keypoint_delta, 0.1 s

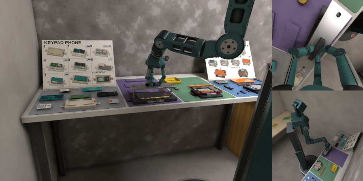R 101 306 897, -1 100 5, 24 5 -97, 17, tips 0 -20 152, 14 8 151, -13 8 151. Base. Camera 1198, 1 36 93, 100 -3 0

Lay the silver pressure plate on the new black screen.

R501505494503500485496499514t500514493i498492498m503491497 B500500500
